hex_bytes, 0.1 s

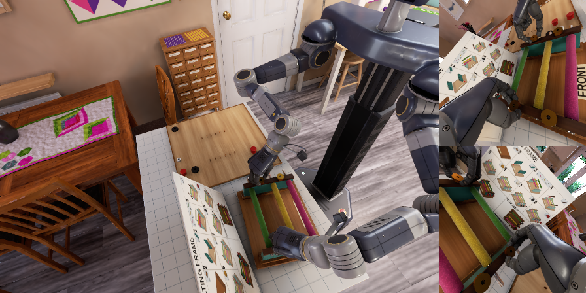R 85 734 444, 0 100 0, -84 0 -55, 18, tips 14 31 123, 24 64 125, 7 63 125, -10 41 57, -22 41 51. L 130 735 202, 0 100 0, 80 0 -60, 18, tips 17 -30 124, 23 -63 125, 5 -63 124, -10 -41 57, -22 -41 51. Base. Camera 1715, -8 76 65, 99 10 0

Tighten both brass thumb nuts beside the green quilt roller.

8008008008018039EFF808008008008008008008008008008008008008008008008008008008077FF9EDF77800800800800800800800800800800800800800800800800800800
